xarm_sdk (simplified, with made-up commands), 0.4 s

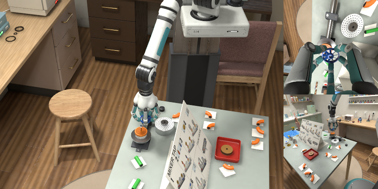R 565 -299 147, 0 0 -100, 84 54 0, 46, tips 0 -31 147, 27 -9 146, 18 25 147, -18 26 147, -29 -9 147. Base. Camera 1908 -345 1419, -76 2 -65, 2 100 0
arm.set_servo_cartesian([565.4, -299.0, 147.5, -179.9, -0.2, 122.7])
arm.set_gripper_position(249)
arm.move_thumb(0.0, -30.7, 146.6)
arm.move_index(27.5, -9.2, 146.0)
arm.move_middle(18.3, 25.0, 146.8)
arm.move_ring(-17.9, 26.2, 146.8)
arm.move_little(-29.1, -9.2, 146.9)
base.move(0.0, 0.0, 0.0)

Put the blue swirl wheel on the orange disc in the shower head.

arm.set_servo_cartesian([581.5, -320.3, 133.7, -180.0, 0.2, 122.7])
arm.set_gripper_position(168)
arm.move_thumb(0.0, -24.3, 144.2)
arm.move_index(21.9, -7.2, 144.1)
arm.move_middle(13.0, 17.2, 143.8)
arm.move_ring(-12.5, 18.0, 143.2)
arm.move_little(-20.3, -6.1, 143.4)
base.move(-0.2, 0.0, 0.0)
